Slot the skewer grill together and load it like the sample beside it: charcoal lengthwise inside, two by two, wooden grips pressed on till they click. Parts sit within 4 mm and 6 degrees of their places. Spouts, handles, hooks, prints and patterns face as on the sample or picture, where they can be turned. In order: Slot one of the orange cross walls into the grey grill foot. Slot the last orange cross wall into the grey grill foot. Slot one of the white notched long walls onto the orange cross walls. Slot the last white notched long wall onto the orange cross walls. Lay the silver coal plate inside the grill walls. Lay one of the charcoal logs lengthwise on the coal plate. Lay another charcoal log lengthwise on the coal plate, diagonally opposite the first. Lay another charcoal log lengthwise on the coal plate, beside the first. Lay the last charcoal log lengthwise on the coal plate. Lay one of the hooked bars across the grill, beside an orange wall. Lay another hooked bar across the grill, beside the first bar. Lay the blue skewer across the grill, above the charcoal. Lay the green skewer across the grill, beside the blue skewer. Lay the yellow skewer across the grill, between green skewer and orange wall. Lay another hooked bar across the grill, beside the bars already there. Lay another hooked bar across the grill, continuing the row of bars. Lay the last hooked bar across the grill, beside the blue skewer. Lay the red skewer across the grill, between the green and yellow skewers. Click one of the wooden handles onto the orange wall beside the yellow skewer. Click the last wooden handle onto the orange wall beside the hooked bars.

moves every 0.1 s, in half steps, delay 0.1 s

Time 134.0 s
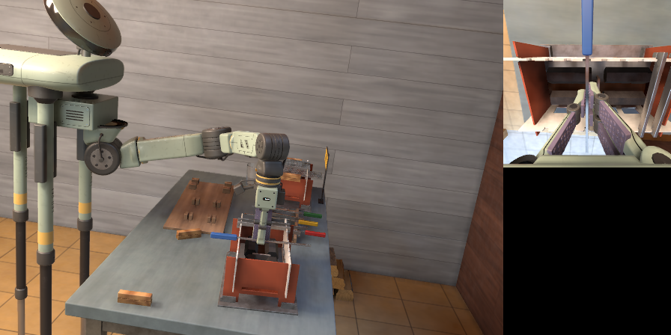C516 R523637556500600500504500600004e487594637

hold
hold
R500500500500500500510
R500500500500500500505
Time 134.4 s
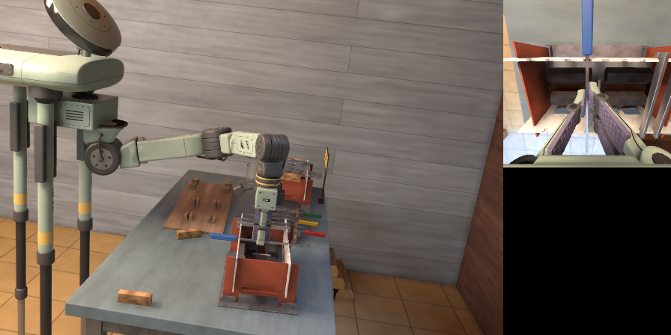C516 R523637556500600500504500600004e487595637

hold
hold
R501496502
R501482502
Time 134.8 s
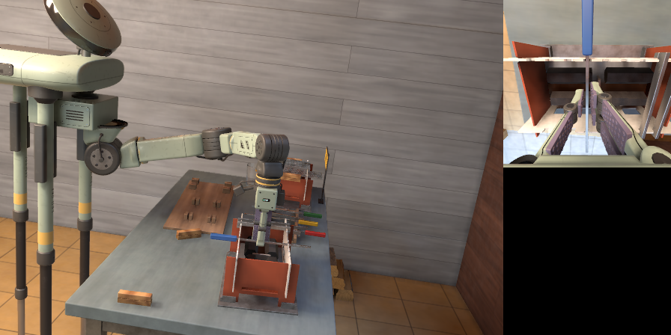C516 R523637556500600500504500600011e487595637

R501466504500498500500
R504450520500486500500
R509444546500470500512
R519456576500452500500
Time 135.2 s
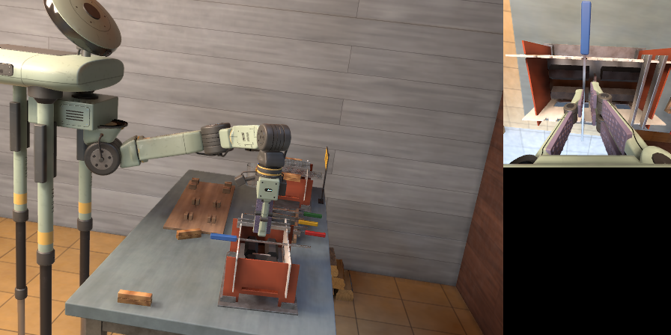C516 R524630559500600500497500600011e487592638

R524480598501440502500
R526500608501436502500
R525508606500436500500
R525512606500434500500
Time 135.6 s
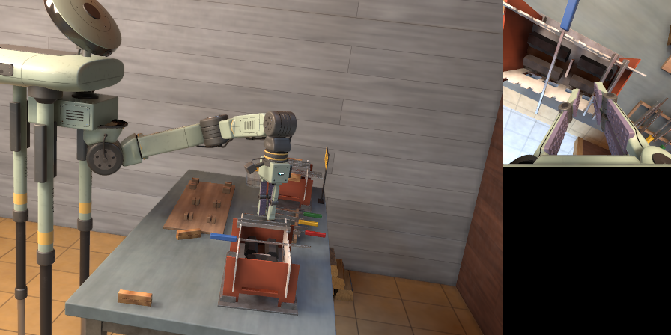C516 R529626579500600500456500590023e485588652

R525514606500436500500e484510575
R526514608501436502500
R526512604501436502500
R525512606500434500500
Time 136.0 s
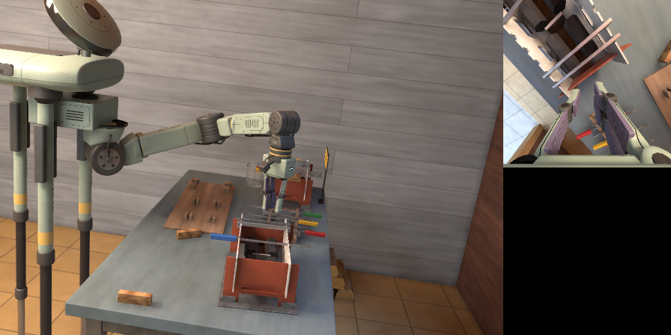C516 R534629602500600499420500560023e481590670

R525514606500436500500
R524514604502436499500
R526512604502436499500
R525512606500436500500
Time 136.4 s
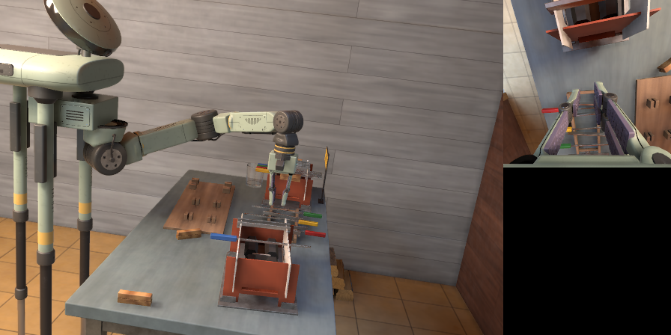C516 R539631624500600500401500516023e475590683

R526512608500434500500
R525514606500436500500
R525512606500436500500
R525512606500436500500
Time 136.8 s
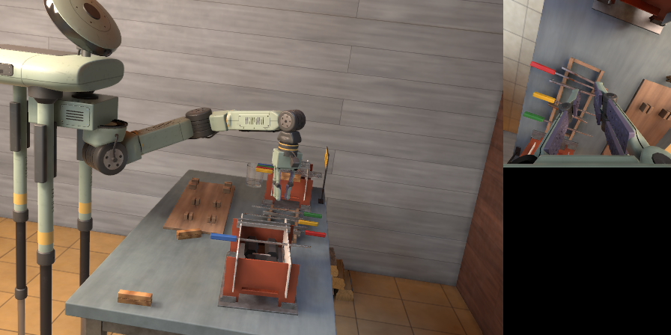C516 R545634647500600499405500469023e469591692

R526512604502436499500
R527514606503436501500
R525516606502436499500
R524522604500436500500
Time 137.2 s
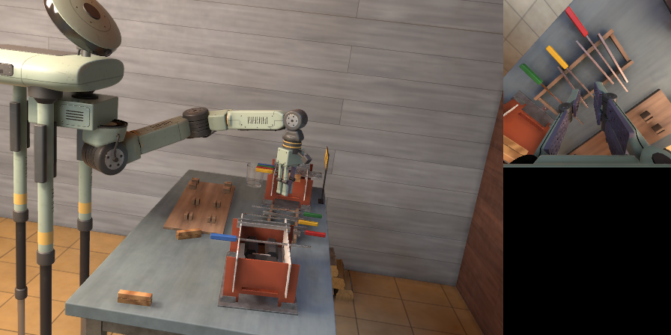C516 R550637669500600500430499429023e466592696

R523530603500436500500
R523544590502438499500
R519556576502442499500
R513560549502460499500
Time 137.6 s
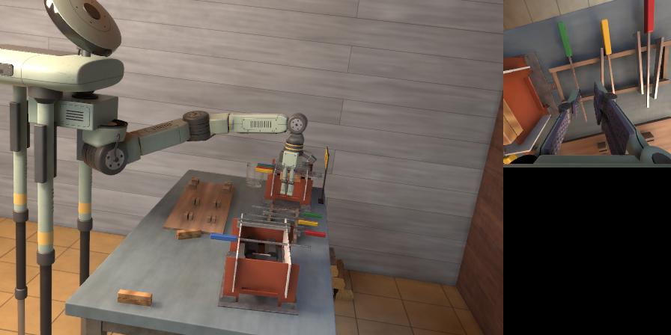C516 R555644690500600499470499405023e466595698

R506560526502478499500
R503548507502490499500
R501530502
hold
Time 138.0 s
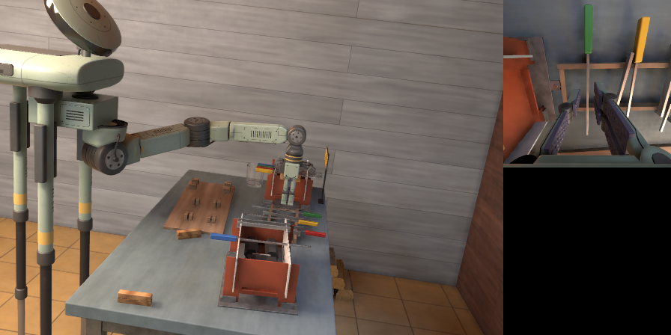C516 R556656695500600500485500401023e466601699

R500504500
hold
hold
R501516497
R504532499
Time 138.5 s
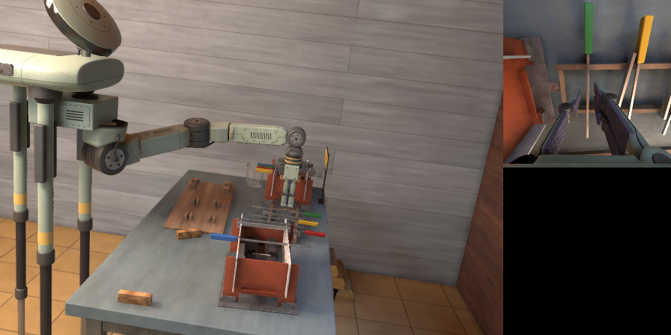C516 R556657695500600500485500401023e466602699

R504538499
R502530499499500498477
R500518500
R499510503
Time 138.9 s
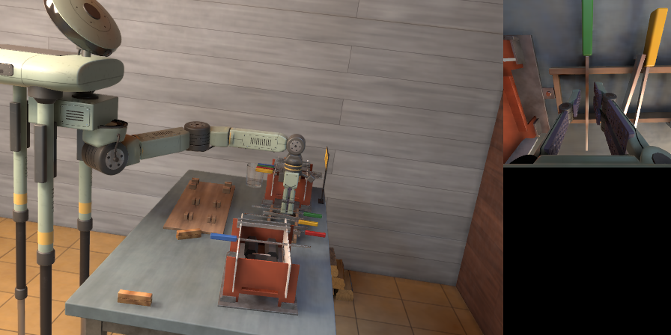C516 R557664695500600500485500401020e466605700

hold
hold
hold
R500488500
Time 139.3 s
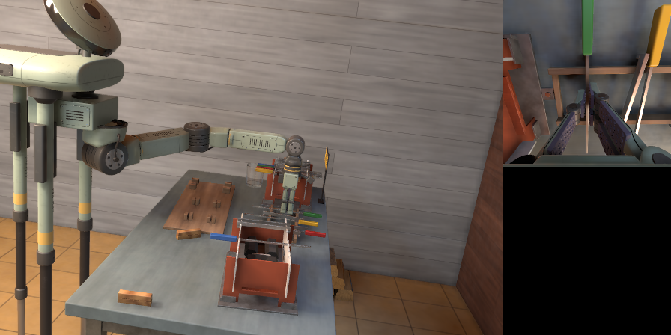C516 R557665695500600500485500401004e466606700

R499472498500502500500
R500446494500514500500
R497424486500526500500
R492412469501542502500
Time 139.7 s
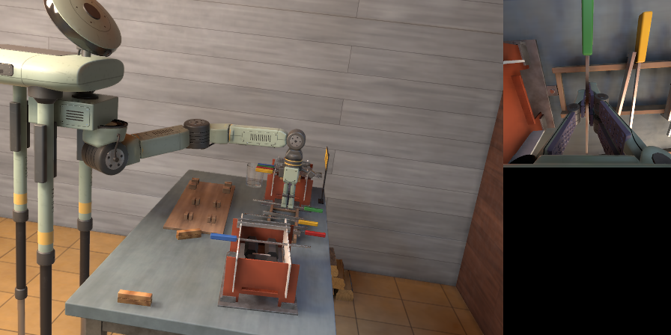C516 R557657694501600500479500402004e466603700

R488408449501554502500
R485420429500560500500
R481434415500560500500
R478450406500560500500
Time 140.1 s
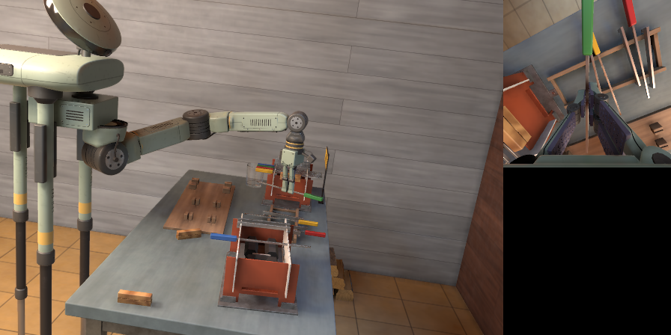C516 R554639682501600500443500418004e466594698

R477462397499560503500
R477474397499560503500
R475480394498560501500
R474486392500560500500
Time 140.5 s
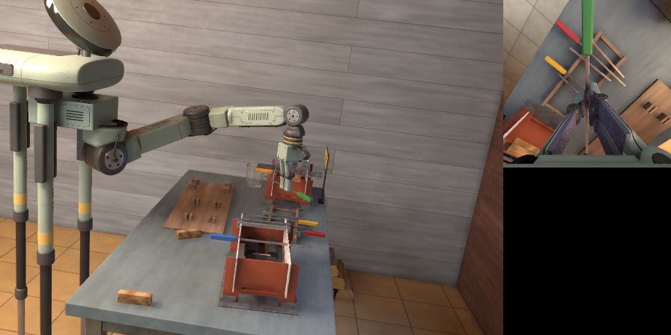C516 R549631661500600500413500450004e467589695

R474490392500560500500
R476492391499560503500
R474492392499560503500
R474492392498560501500
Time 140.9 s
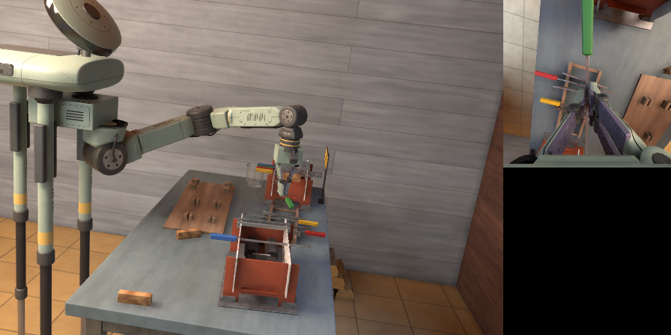C516 R544629638500600500400500492004e470588689

R475490394500560500500
R476490391500560500500
R476490391498560501500
R475492394498560501500
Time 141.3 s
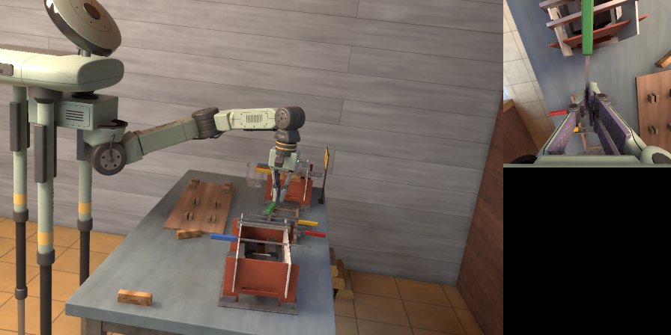C516 R538627615500600501407500536004e476588679

R475492394498560501500
R475490394500558500500
R476490391500558500500
R477490393499558498500
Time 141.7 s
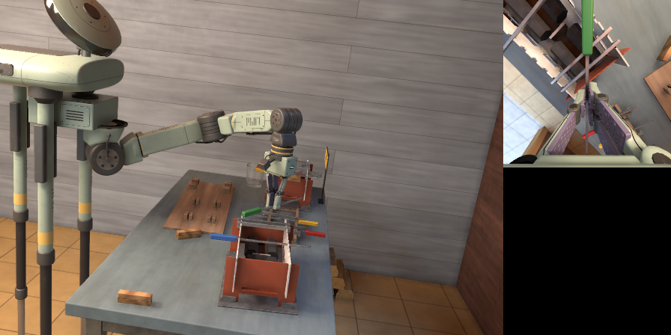C516 R533625593499600500431499572004e482587665

R474492392497562499500
R475492394498560501500
R474492392500560500500
R475496394499558498500
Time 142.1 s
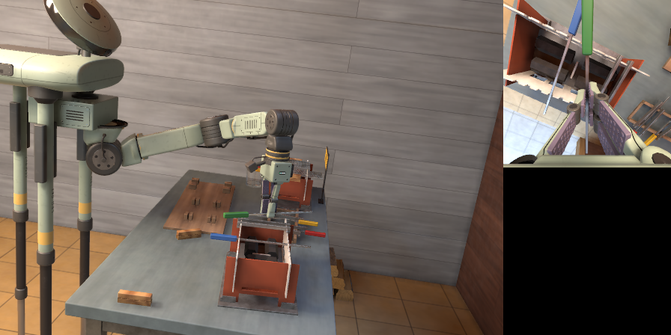C516 R528624570499600500469500595004e485587648

R477504404499554498500
R483522425500538500500
R490536452500522500500
R496536478
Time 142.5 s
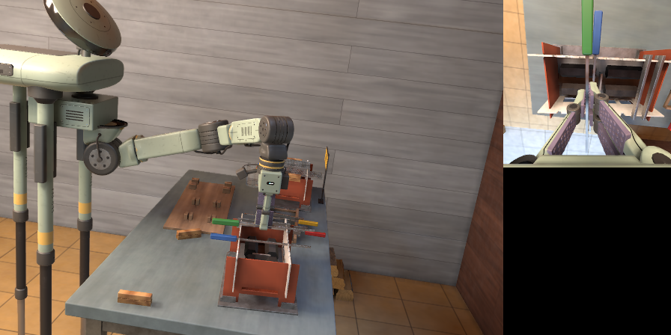C516 R523626551499600501502499600004e485588630

R500526494
R500514500
hold
hold
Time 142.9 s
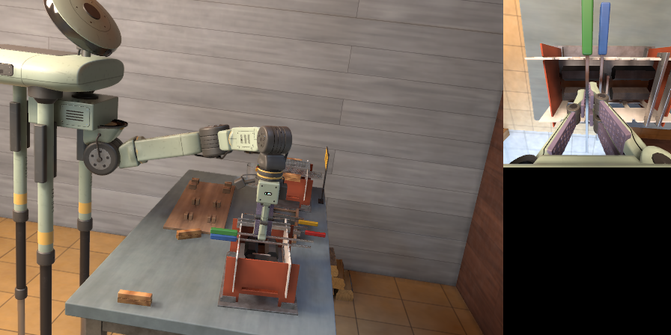C516 R523631550500600500504500600004e486591629

hold
R500508500
R500518500
R500524500
R500522500498500501500
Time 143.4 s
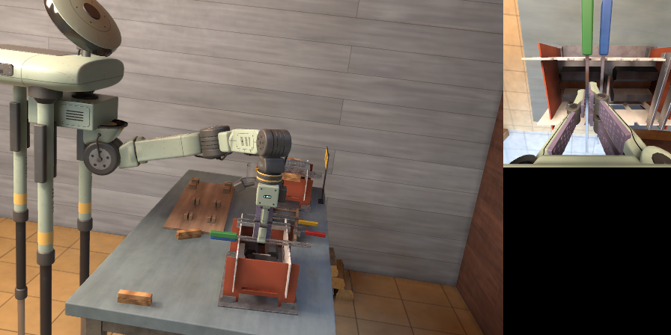C516 R523634550500600500504500600004e486592629

R500518500
R501514502
R500508500
hold
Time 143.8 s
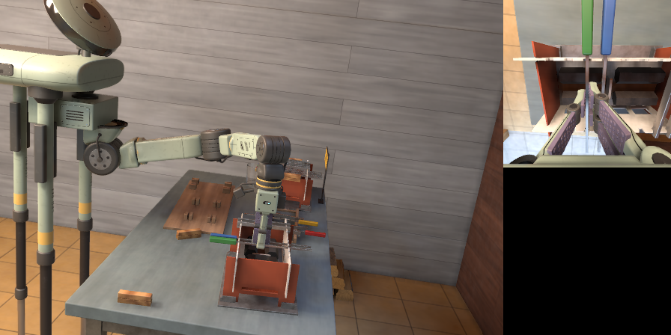C516 R523637550499600500504500600004e487594631

R500500500
hold
R500500500500500500510
R500500500500500500505
hold
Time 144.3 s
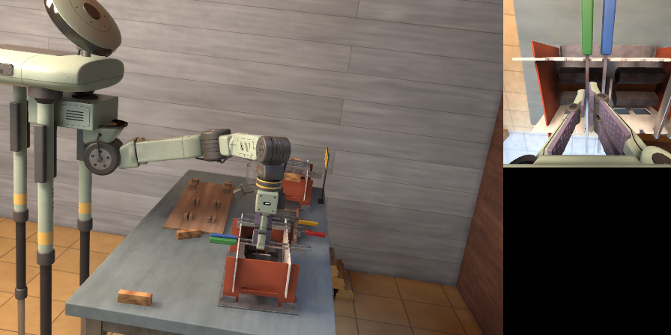C516 R523637550499600500504500600007e487595631

hold
R500496500
R500482500
R500466504500498500500
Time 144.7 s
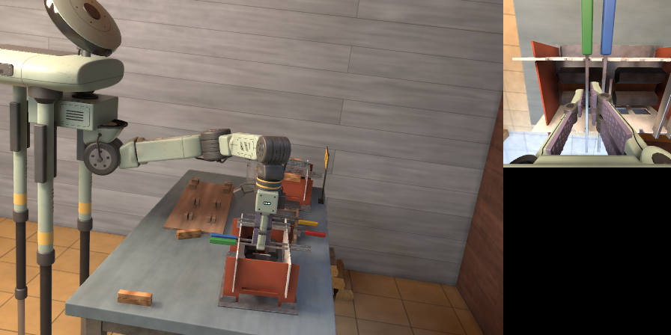C516 R523637550499600500504500600011e487595631

R503448525500482500500
R510442552500464500503
R517456581500444500500
R519482602501430502500
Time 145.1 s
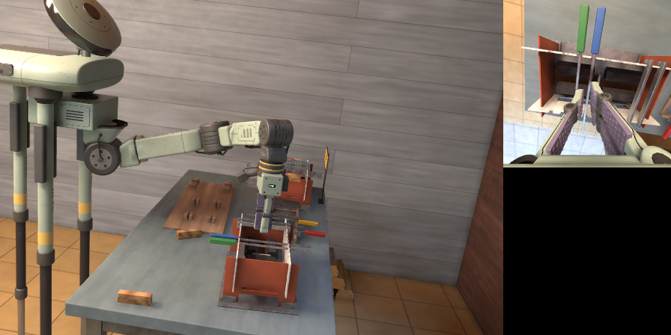C516 R525626557500600499486501599012e486590634

R521500612501424502500
R521508614501424502500
R520512610500424500500
R523512612500424500500e483506586
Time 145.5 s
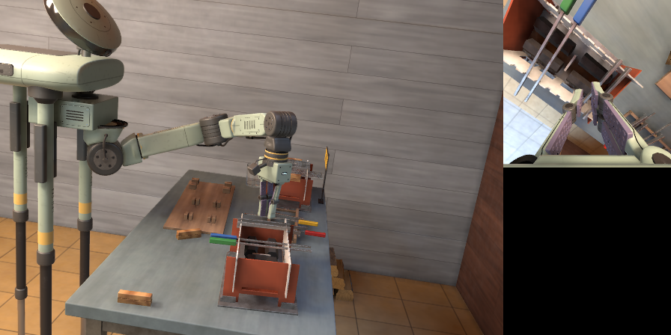C516 R529626581500600499436500577014e484588654

R523512612501424502500
R522512616501422502500
R522512614503424501500
R522512614502424499500
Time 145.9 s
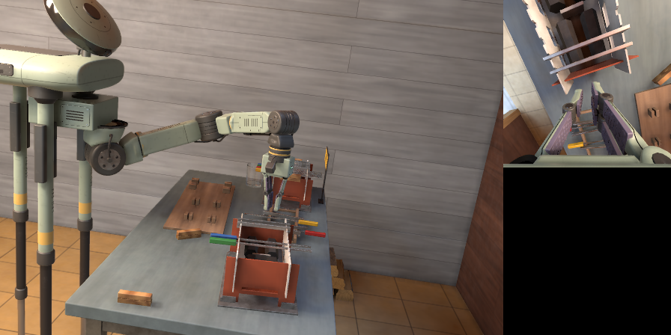C516 R534629605500600499405500530014e480588672

R521512612500422500500
R521512612500424500500
R522512614501424502500
R523512611501424502500
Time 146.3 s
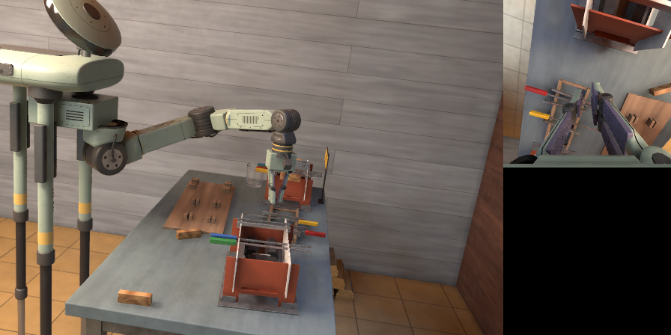C516 R538631629500600499403500475014e472588686

R523514611502422499500
R522516614502422499500
R521524612502424499500
R520536606500424500500
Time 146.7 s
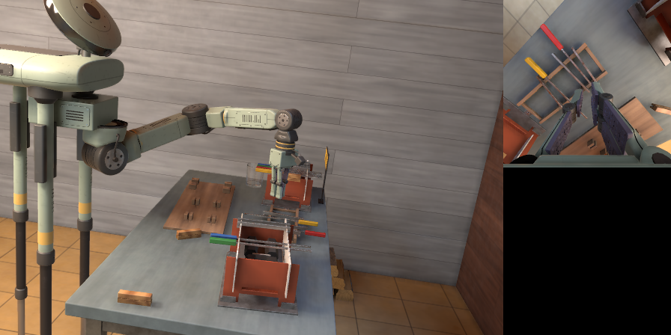C516 R543635653500600499432500427014e465588695

R518554594500424500500
R515568580500430500500
R510572552502450499500
R506568526502470499500
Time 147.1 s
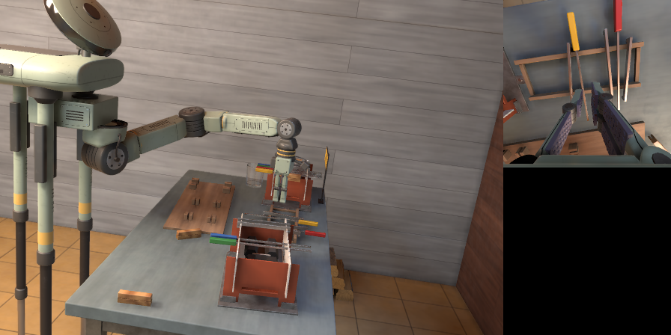C516 R546647672500600499478499403014e461593702

R502552506502486499500
R500534500
R500514500
R500504500
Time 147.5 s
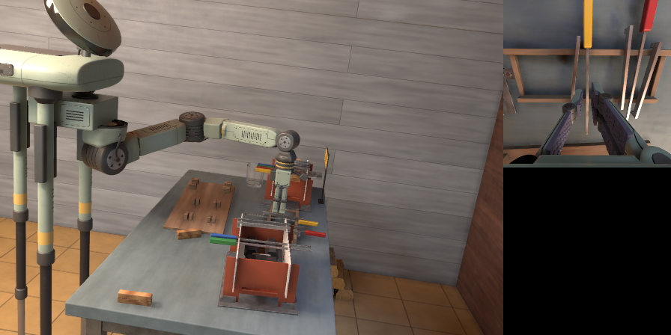C516 R547657673500600500487500401014e461597703

hold
hold
R502516499
R504532500
R502538499
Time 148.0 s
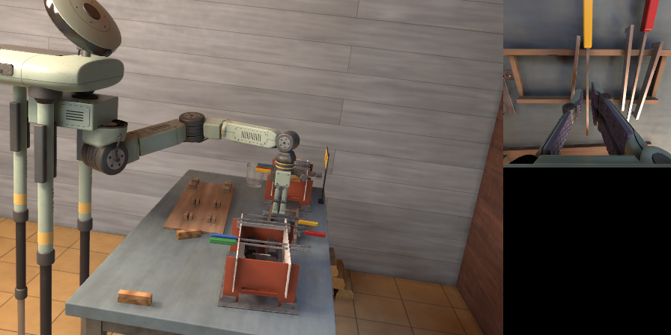C516 R547658673500600500487500401014e461598703

R500530500500500500486
R500518500
R500510500
hold
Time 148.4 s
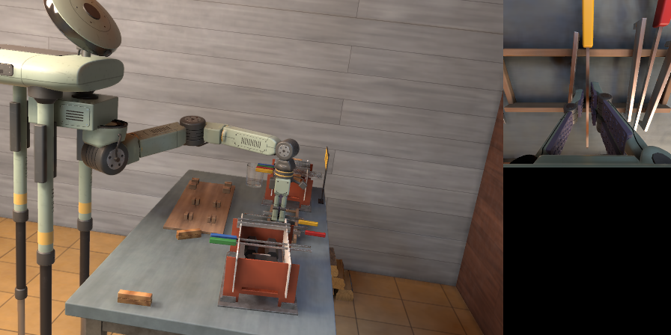C516 R547664673500600500487500401008e462601704

hold
hold
hold
R500480500
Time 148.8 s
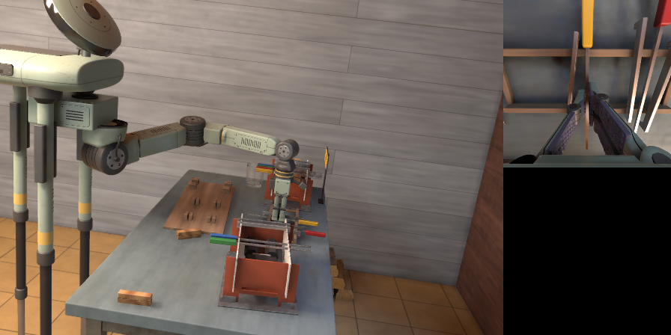C516 R547664673500600500487500401004e462601704

R499456498500504500500
R500426494500518500500
R498410484500534500500
R494406464500548500500
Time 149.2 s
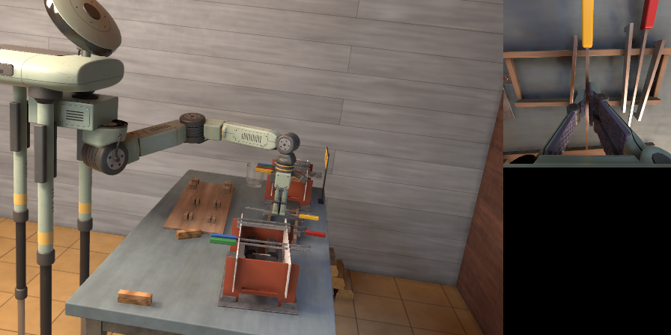C516 R547656673500600500481500402004e462597703

R491412444500558500500
R489424423500564500500
R486440411501564502500
R485456403501564502500
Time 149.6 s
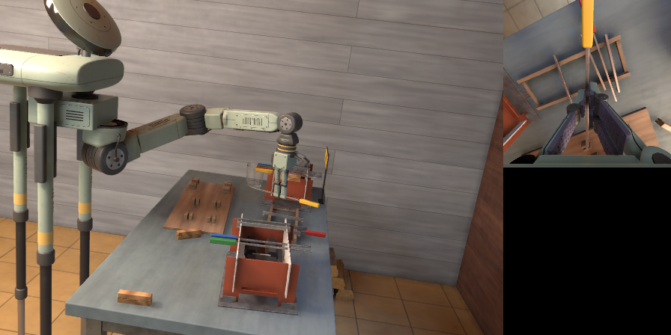C516 R545637662501600500444500417004e463589698

R483466397500566500500
R483478397498564501500
R484484394498564501500
R483490393500564500500
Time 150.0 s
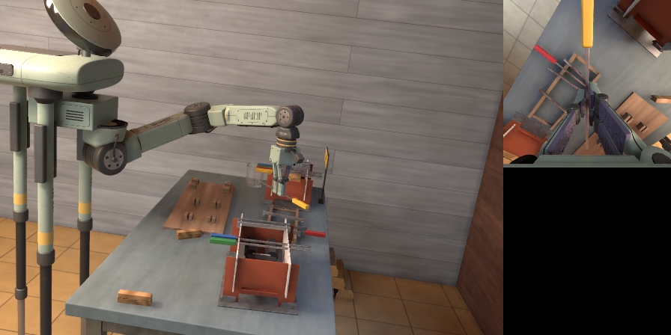C516 R542629640500600500412500452004e469586690

R482490389500564500500
R483490391500564500500
R483492393498564501500
R483494393498564501500
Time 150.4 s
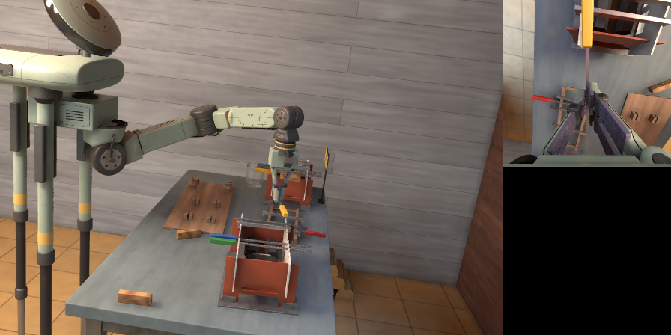C516 R538627617500600500400500498004e475586679

R483494393500564500500
R483492393500564500500
R483492391500564500500
R483492391498564501500
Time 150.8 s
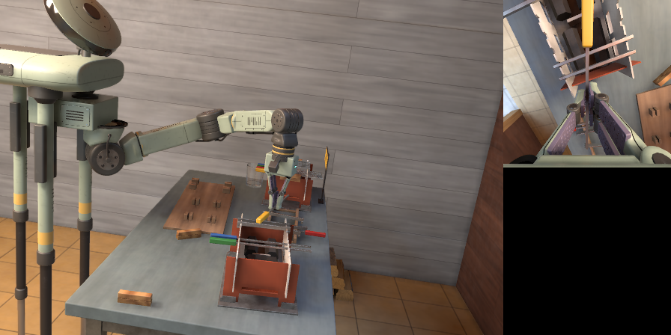C516 R534626594500600500410499544004e482586664

R483492393497564499500
R483492391499564498500
R483492391499564498500
R483492391500566500500
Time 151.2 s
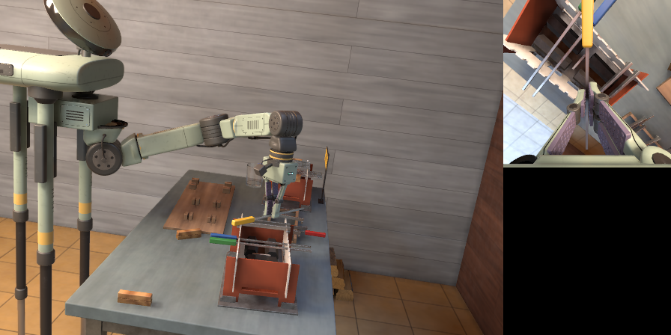C516 R531624571499600500440500580004e485587645

R483492391500566500500
R482498395499562498500
R483506403497556499500
R488522427497540499500
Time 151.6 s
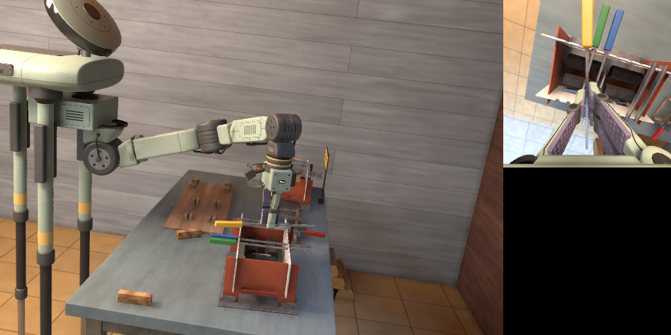C516 R527623548499600501483499599004e484587623

R494536453499524498500
R497536477
R499528492
R500514500
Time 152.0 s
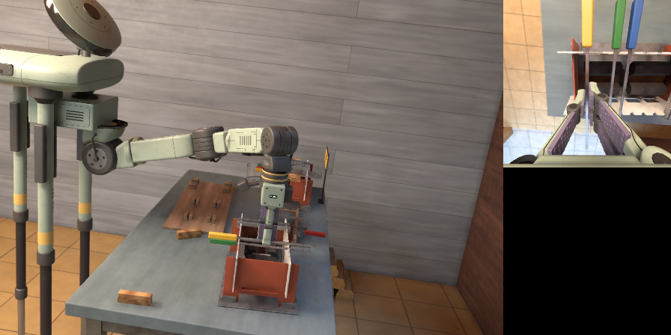C516 R525629537500600500504500600004e482590613

hold
hold
hold
R498508501
R499518503
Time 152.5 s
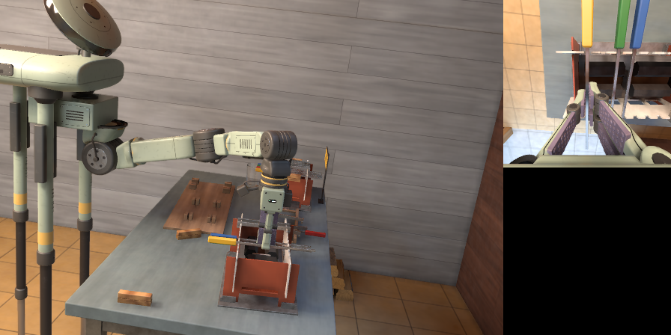C516 R525631537500600500504500600004e483591613

R501522502
R500522500501500502500
R500518500
R500516500
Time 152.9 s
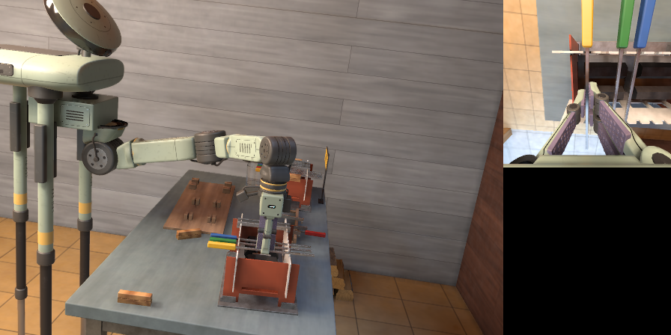C516 R525635537500600500503500600004e483593614

hold
hold
hold
R500500500500500500510
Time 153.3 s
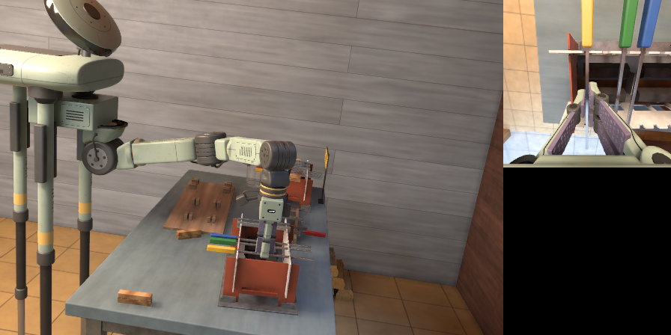C516 R525637537499600500503500600004e484594615

R500500500500500500505
hold
hold
hold
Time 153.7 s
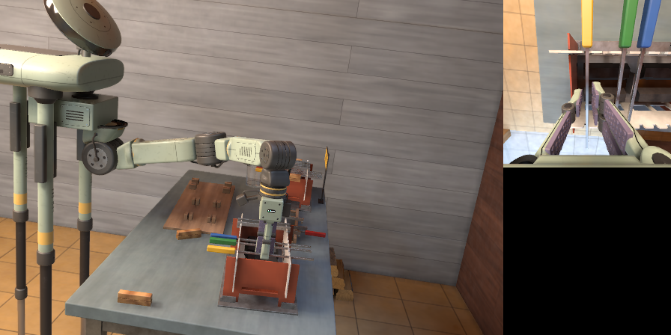C516 R525637537499600500503500600016e484594615

hold
hold
hold
R500498500
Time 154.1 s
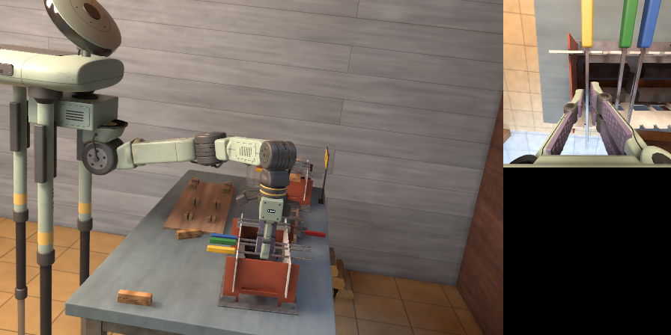C516 R525637537499600500504500600011e484594615

R500484500
R500466504500498500500
R505454528500486500500
R511452560500472500511
